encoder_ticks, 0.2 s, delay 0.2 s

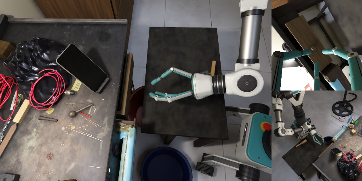R joints 74 23 -131 108 -24 -81 5, 581 47 166, 87 23 -43, -42 81 -42, 39, tips 0 -25 198, 22 13 198, -22 13 198. Torso joints 208. Camera 500 294 771, 22 -33 -92, -92 -39 -8
2887,2313,554,3278,1772,1132,2108,39,0,-25,198,22,13,198,-22,13,198,208

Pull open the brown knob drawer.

2843,2335,564,3196,1649,1190,2121,51,0,-32,200,27,16,200,-28,16,200,208
